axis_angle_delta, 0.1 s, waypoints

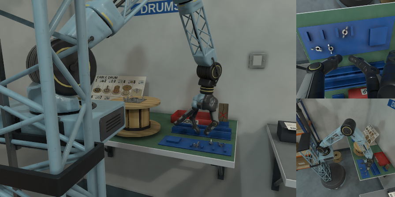R 606 -317 885, 1 7 -100, 27 96 7, 17, tips 0 -22 176, 30 122 159, 0 19 178, -30 125 157. Base. Camera -392 -372 1231, 93 30 -20, 30 -95 -1

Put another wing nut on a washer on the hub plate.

position: -1.5 0.2 0.8; rotation: -0.01 -0.01 -1.00 5.3; gripper: 1.8; thumb: 0.0 0.0 0.0; index: 0.0 0.3 -0.3; middle: 0.0 0.0 0.1; ring: 0.0 0.1 0.0
base: 0.0 0.0 0.0
